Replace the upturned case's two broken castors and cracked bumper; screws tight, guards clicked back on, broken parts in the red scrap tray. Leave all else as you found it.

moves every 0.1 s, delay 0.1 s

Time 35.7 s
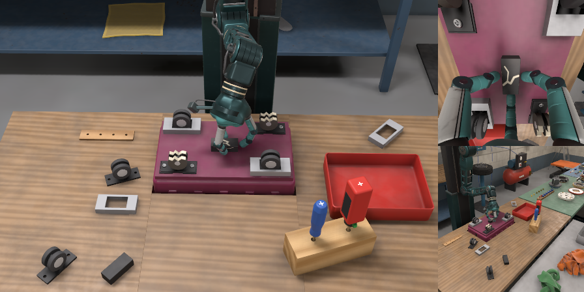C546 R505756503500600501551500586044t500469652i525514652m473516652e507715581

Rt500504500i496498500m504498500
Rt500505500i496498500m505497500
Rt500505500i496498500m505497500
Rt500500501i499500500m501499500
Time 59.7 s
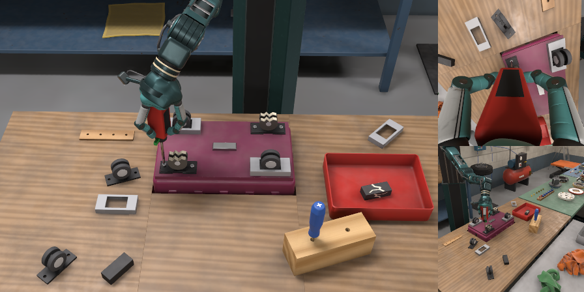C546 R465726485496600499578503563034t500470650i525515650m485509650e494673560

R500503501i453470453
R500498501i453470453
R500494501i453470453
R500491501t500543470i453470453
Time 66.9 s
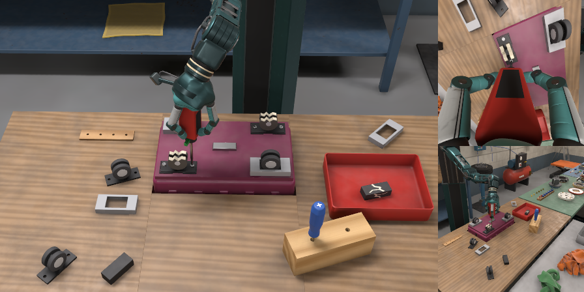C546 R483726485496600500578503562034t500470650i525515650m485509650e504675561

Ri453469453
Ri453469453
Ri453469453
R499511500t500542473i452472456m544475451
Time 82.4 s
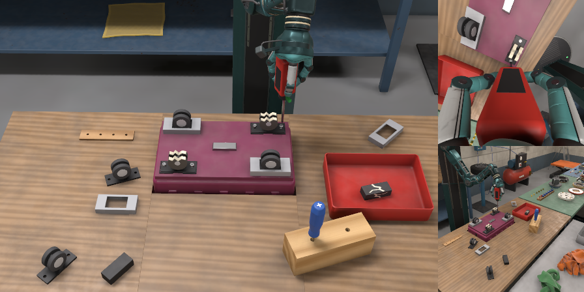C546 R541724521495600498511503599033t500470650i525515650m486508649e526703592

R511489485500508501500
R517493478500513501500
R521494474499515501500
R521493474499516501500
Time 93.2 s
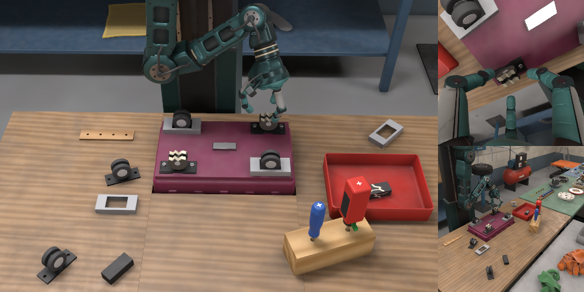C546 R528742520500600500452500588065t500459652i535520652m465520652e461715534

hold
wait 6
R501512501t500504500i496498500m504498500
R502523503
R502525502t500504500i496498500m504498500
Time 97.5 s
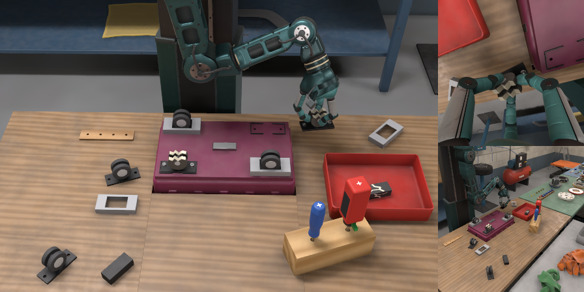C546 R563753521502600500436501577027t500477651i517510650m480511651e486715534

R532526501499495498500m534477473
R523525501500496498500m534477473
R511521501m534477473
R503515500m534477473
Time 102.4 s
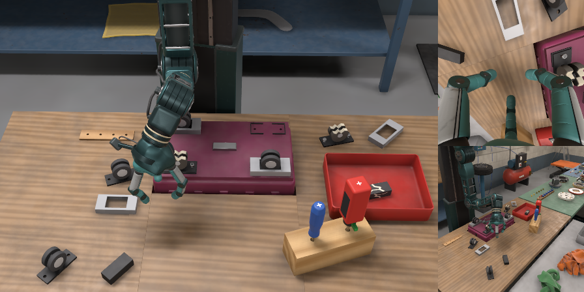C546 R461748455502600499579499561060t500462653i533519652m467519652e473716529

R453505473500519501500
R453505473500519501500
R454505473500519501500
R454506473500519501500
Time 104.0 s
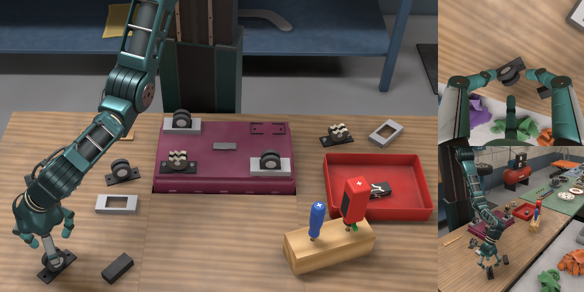C546 R407755423500600500599500488060t500462653i533519652m467519652e450694482

hold
hold
R500510499t500505500i496498500m504498500
R500521499
R500525499t500505500i496498500
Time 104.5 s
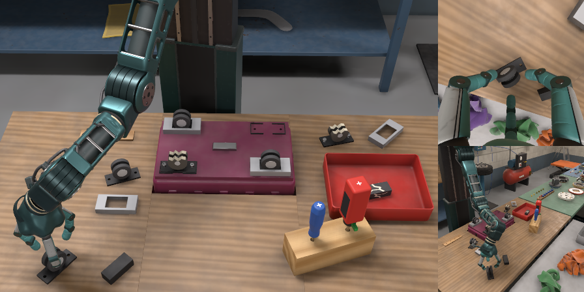C546 R407758423500600500599500488056t500465653i532518652m468518652e450694482

R500521499t500505500i496498500m503498500
R500512500t500505500i496498500m503498500
Rt500505500i496498500m503498500
R500501500t500505500i496498500m503498500
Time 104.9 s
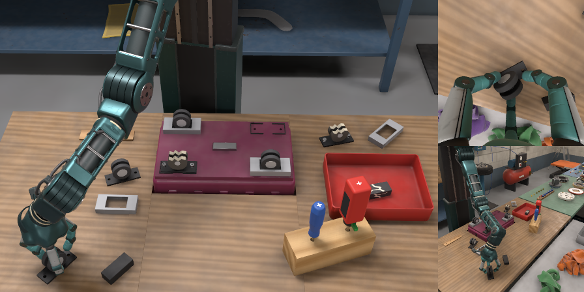C546 R407765423500600500599500488045t500471652i527516652m472516652e450692480

Rt500505500i496498500m503498500
Rt500505500i496498500m503498500
Rt500505500i496498500m503498500
Rt500503500i496498500m503498500
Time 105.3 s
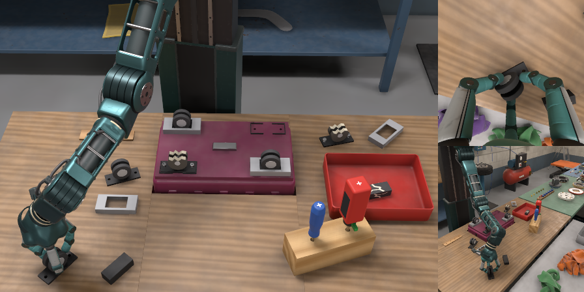C546 R407765423500600500599500488035t500477653i523513652m475514652e450692480

Ri499500500m501500500
Rt500511495i487493494m513493495
Rt500521490i476486486m525486487
Rt500527484i470482479m532482479
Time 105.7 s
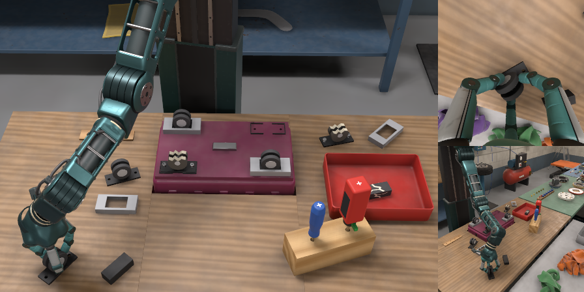C546 R407765423500600500599500488030t500478653i519511651m477513652e450692480

Rt500526485i473484481m530482480
Ri474485483
hold
R501498501m529482481
R504489502500499500500
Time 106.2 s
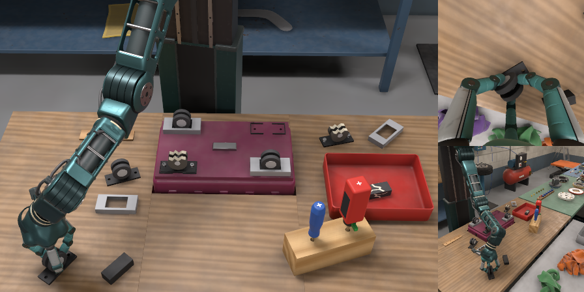C546 R407765423500600500599500488028t500479652i518510650m478513651e450692480

R509480505500498500500
R520478511500491500500
R531482518500484501500m529482481
R539484523500481501500i475485484m529482481
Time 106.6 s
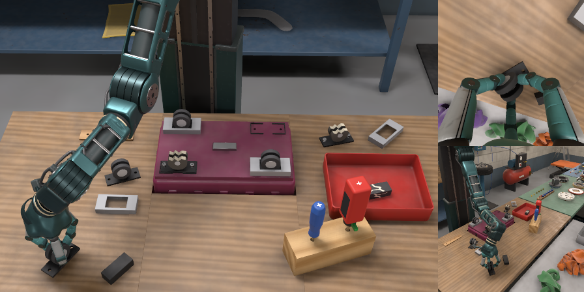C546 R411759425500600500600500494028t500479652i518510650m478513651e453698485

R543484525500480501500m529481481
R544483525500480501500m529481481
R543483524500480501500m529481481
R543484524500480501500i475485484m529481481
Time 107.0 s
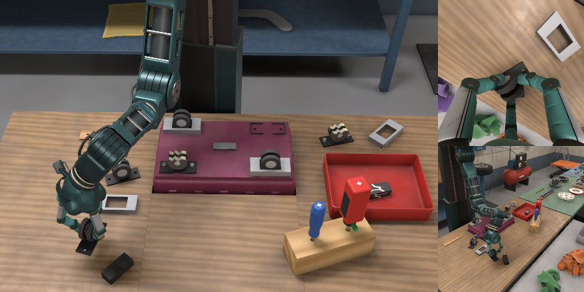C546 R428752435498600499597502522028t500479652i518510650m478513651e464709502

R543484524500480501500i475485484m529481481
R543483524500481501500i475485484m528481481
R543483524500481501500i475485484m528480481
R544484525500480501500i475485484m528480481
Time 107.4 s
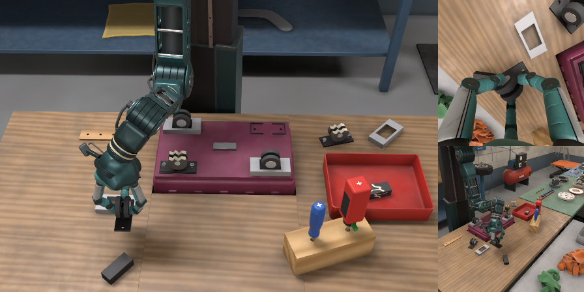C546 R446745446496600498587505549028t500479652i518510650m478513651e471714516

R543484525500480501500i475485484m528480481
R542485525500480501500i476485484m528480481
R542487525500480501500i476485484m528480481
R541491527500480501500i476485485m528480481
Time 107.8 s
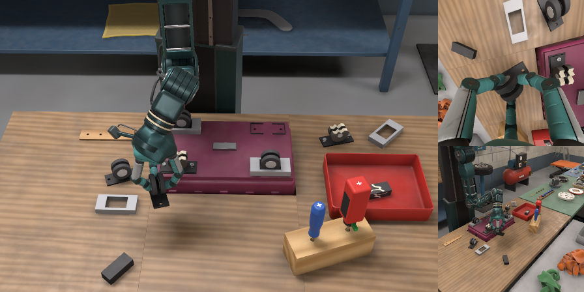C546 R464738457494600496569507572028t500479652i518510650m478513651e474716528

R540494530500481501500i476485485m528479481
R538499533500481500500i476485485m528479481
R537503535500480500500t499526485i476485485m528479481
R536506537500480501500i476485485m528479481
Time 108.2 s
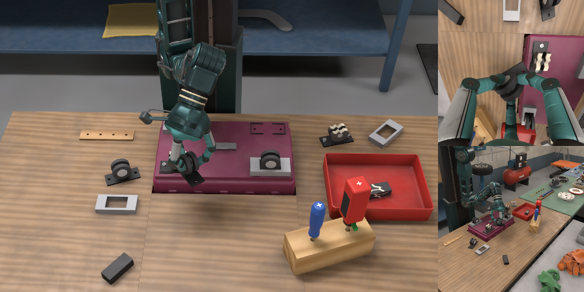C546 R481735469493600494546509589028t500479652i518510650m478513651e471716539

R536508538500480501500t499526485i476485485m528479481
R536508538501481501500t499526485i476485485m528479481
R536508538501481500500t499526485i476485485m528479481
R536508538501480500500t499526485i476485485m528479480
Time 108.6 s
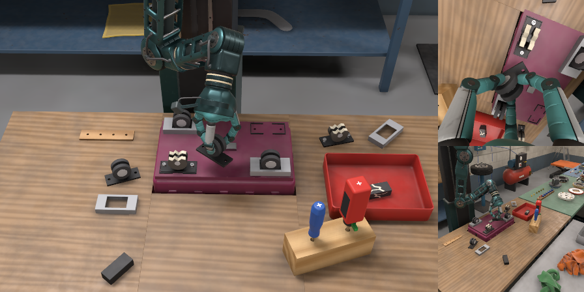C546 R496738485492599491518510598028t500479652i518510650m478513651e460714546

R536509538500480501500t499526485i476485485m528478480
R537508538500481501500i476485485m528478480
R537508539501481501500i477485485m528478480
R537508539501480500500i477485485m528478480
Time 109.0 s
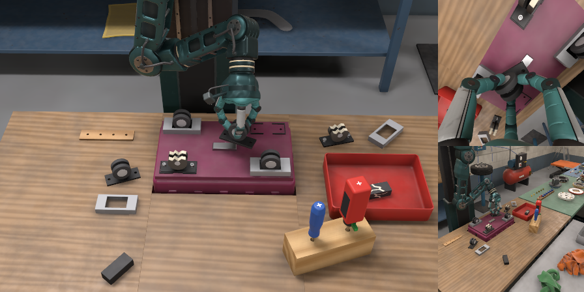C546 R510741502493599489489510599028t500479652i518510650m478513651e454714538

R536508538501480500500t499527484i477485485m528478480
R531507532501483501500t499527484i477485486m528478480
R524508525500487501500t499526485i477485486m528478480
R515511516500492500500t499526485i477485486m528478480
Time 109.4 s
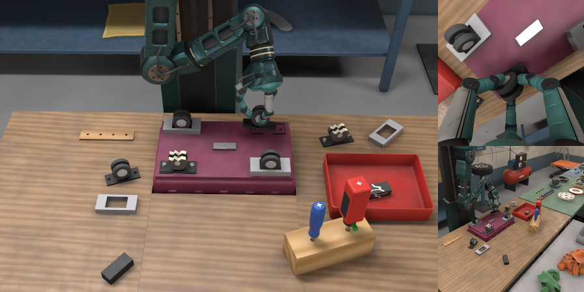C546 R524744517495599487462510592028t500479652i518510650m478513651e461715533

R508513508t499526485i477485486m528478480
R503510503t499526485i477485486m528478480
Rt499527485i477485486m528478480
Rt499527485i478485486m528477480
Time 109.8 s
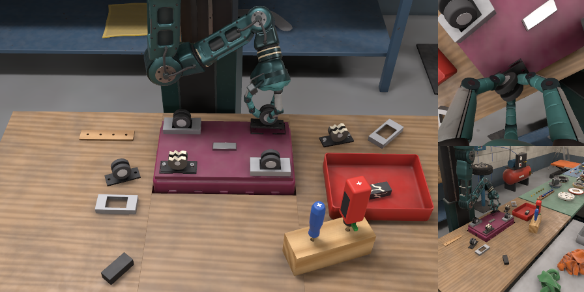C546 R529748521495599487456510589028t500479652i518510651m478513651e463715532

Rt499526485i478485486m528477480
Rt499526485i478485486m528477480
Rt499526485i478485487m528477480
Rt499527485i478486487m528477480
Rt499527485i478486487m528477480
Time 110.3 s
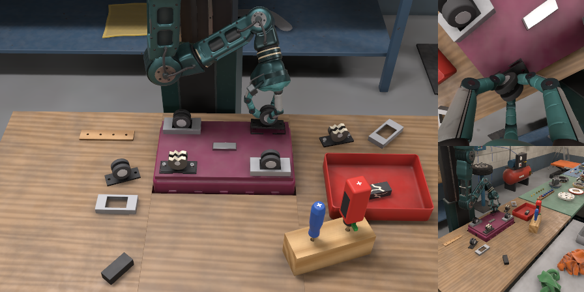C546 R529749521495599487456510589028t500479652i518510651m478513651e463715532

Rt499526485i478486487m528477480
Rt499526485i478486487m528477480
Rt499526485i478486487m528477480
Rt499527485i478486487m528477480
Rt499527485i479486487m528477479
R501503499501500500500t499526485i479486487m528477479
R501505498501500501500t499526485i479486487m528477479
R500506498t499526485i479486487m527476479
R501505500t499526485i479486487m527476479
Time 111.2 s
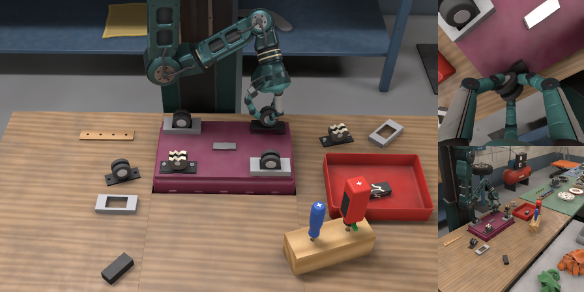C546 R529750521495599488456509589028t500479652i518510651m478513651e463715532

R501503501t499526485i479486487m527476479
R503501502501500500500t499526485i479486488m527476480
R502501501503500499500t499526485i479486488m527476480
R500502499506500497500t499526485i479486488m527476480
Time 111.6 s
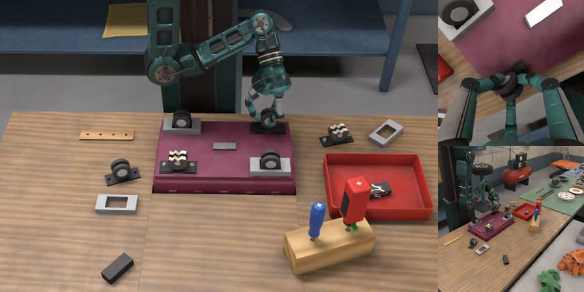C546 R529751521494599488456508589028t500479652i518510651m478513651e463715532

R499504497508500496500t499526484i479486487m527476479
R499504497508500496500t499526484i480486487m527476479
R500503498t499526485i480486487m527476479
R499502499t499526486i480486488m527476480
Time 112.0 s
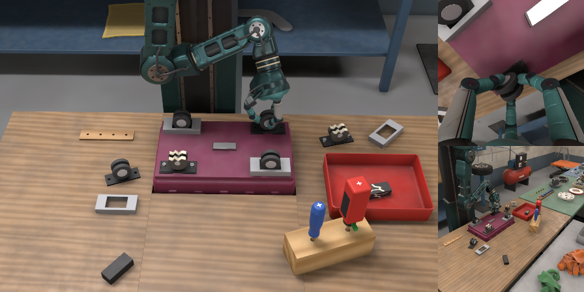C546 R529752520499600498456501590028t500479651i518510651m478513651e459715533

Rt499526485i480486488m527476479
R500502499t499526485i480486488m527476479
Rt499526485i481486488m527476479
Rt499526486i481486489m526476480
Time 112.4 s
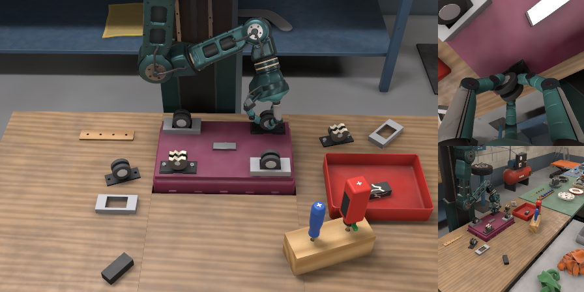C546 R529752520500600499456501590028t500479651i518510651m478513651e458715533

R500500500500500500500t499526485i481486488m527476479
Rt499526485i481486488m527476479
Rt499526485i481486488m527475479
Rt499526485i481486489m527475479
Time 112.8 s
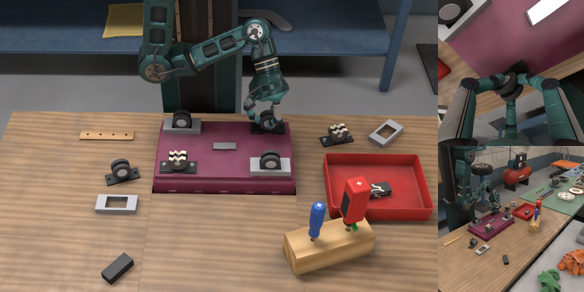C546 R529752520500600499456500590028t500479651i518510651m478513651e458715533

Rt499523488i484488491m524479483
R500501499t500510496i493495497m510490495
R500502499500499500500t500499500i500500501m500500501
Rt500499500i501500500m499500500
R500502499500500500500t500499500i501501500m499501500
Rt500499499i502501499m499501499
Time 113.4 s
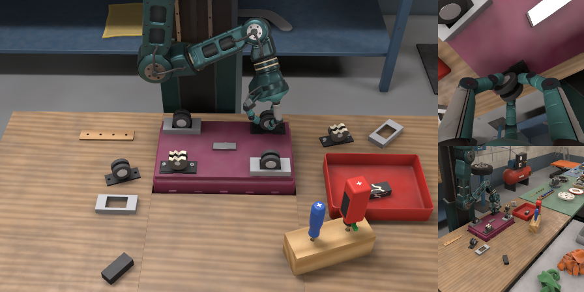C546 R529752520500600499455501589032t500477652i519511652m476514652e458715534

R500500500t500495500i504502500m497502500
R500491500t500487500i512507500m490506500
R500480499t500486501i512507501m488507501
R500472489500502500500t500491501m493504501
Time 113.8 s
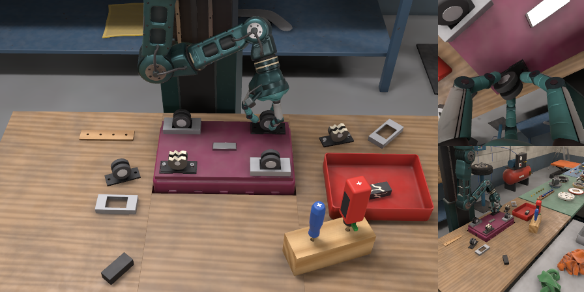C546 R529750520500600499455501590048t500467652i527515651m470517652e458715533

R500470477500503500500m499501501
R500477463500504500500
R501488453500505500500
R501496447500506500500
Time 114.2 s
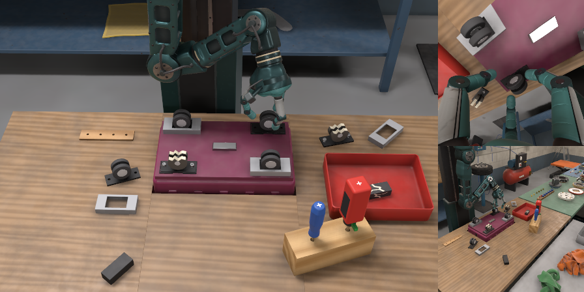C546 R529740508500600500460500592060t500462653i533519652m466519653e465715535

R500499446500506500500
R499499447500506500500
R500498447500506500500
R500498447499505500500
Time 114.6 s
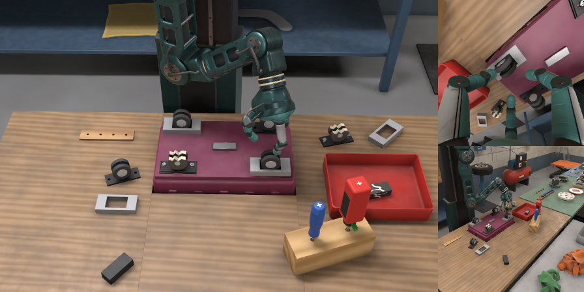C546 R529739486500600501468499595060t500462653i533519652m467519653e475716533

R501497448499505500500
R500497457499505500500
R500498469499504500500
R500499484
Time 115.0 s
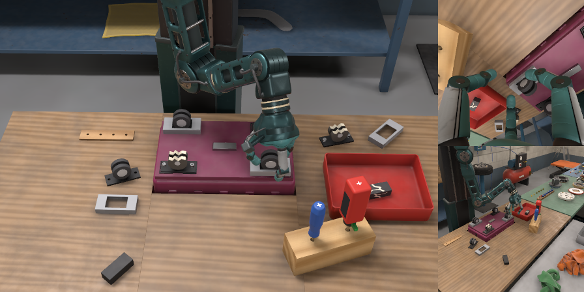C546 R529738466500600501475499597060t500462653i533519652m467519653e484714523

R500499495
hold
hold
hold
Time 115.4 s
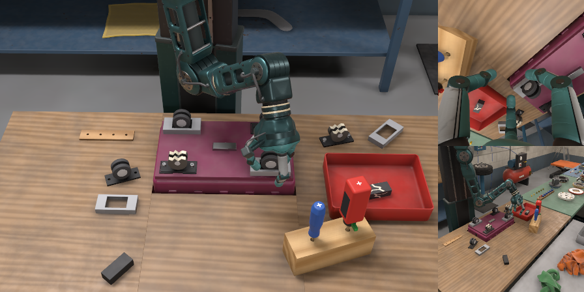C546 R529737463500600500476500597060t500462653i533519652m467519653e486714521

B499500496
B495500487
B491500474
R499500501 B487500462
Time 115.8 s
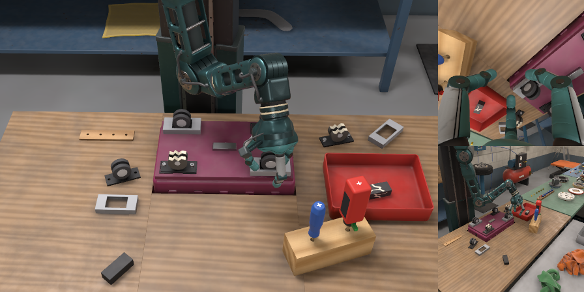C546 R527738463500600500478500598060t500462653i533519652m467519653e485714522

B484501451
B481501442
B479501435
R500500500 B476502430
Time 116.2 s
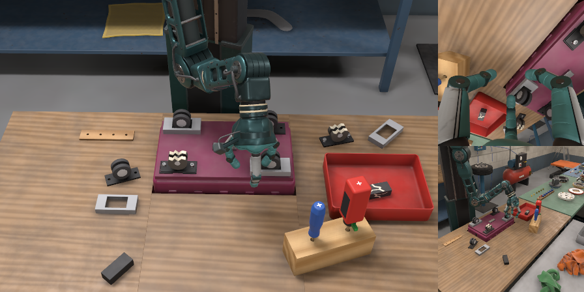C546 R515738463500600500493500600060t500462653i533519652m467519653e483714527

B474502424
B473502421
R500499501 B473502420
B473502420
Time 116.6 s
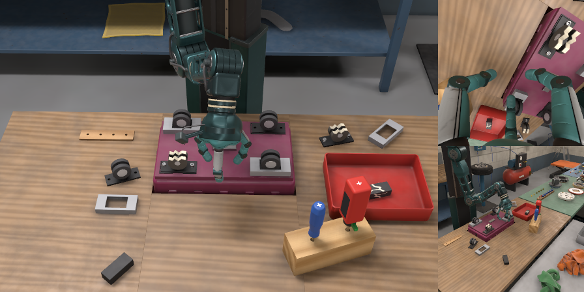C546 R497738468500600500516500599060t500462653i533519652m467519653e480714537

B474502423
B475502427
B477502432
B480502440
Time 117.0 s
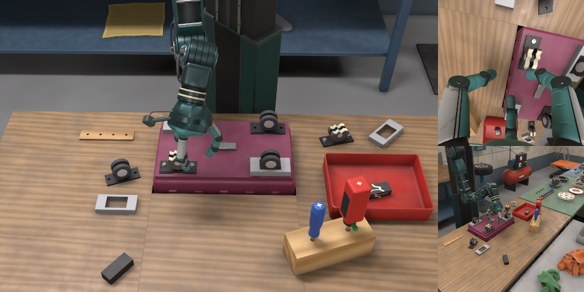C546 R480738476500600500538500593060t500462653i533519652m467519653e480714547

B483501449
B486501458
R500501499 B489501468
R501501499 B493501479
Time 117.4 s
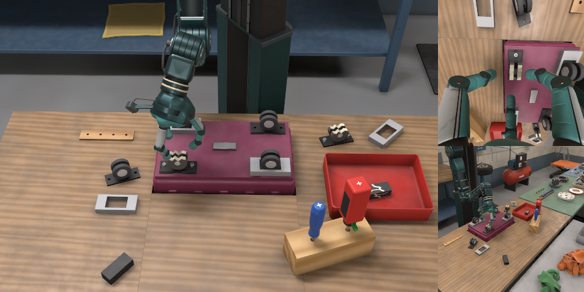C546 R471738483500600500551500586060t500462653i533519652m467519653e481714554

B497501491
R500500499
hold
hold
